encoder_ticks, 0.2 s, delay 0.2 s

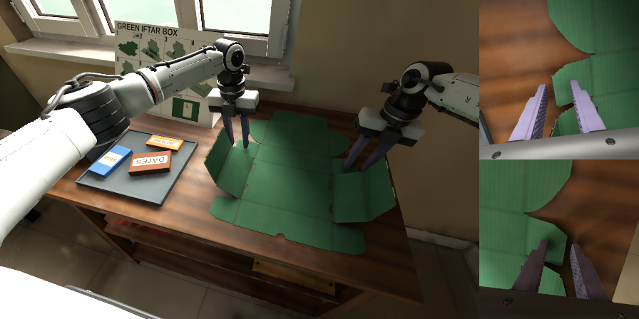R joints 90 19 -101 47 -77 79 -154, 620 -176 30, -1 10 -99, 2 -99 -10, 36. L joints 80 19 -76 49 81 -89 30, 616 168 30, -1 -10 -99, 2 -99 10, 36. Torso joints 290. Base. Head 17 47. Camera 146 23 478, 65 20 -73, 29 -96 0
3067,2263,900,2581,1172,2952,292,36,2954,2262,1184,2609,2968,1036,2388,36,290,0,0,2048,2240,2582

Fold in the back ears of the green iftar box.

3052,2246,899,2574,1166,2937,301,36,2939,2241,1183,2592,2957,1052,2392,36,290,0,0,2048,2239,2582
